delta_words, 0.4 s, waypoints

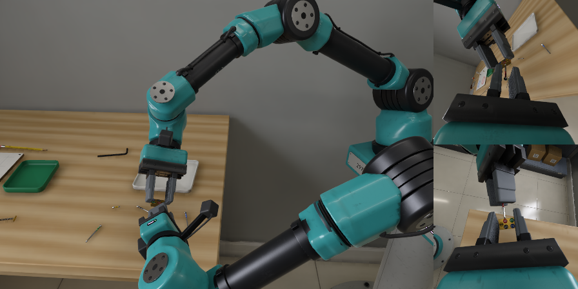R -123 502 609, -5 60 -80, -94 -31 -17, 30. L -114 511 560, -23 17 96, 43 90 -6, 16. Camera 664, 0 52 85, 100 1 0

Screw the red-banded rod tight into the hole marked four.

R right 0 close 30 L right 0 tipaway 0 close 11
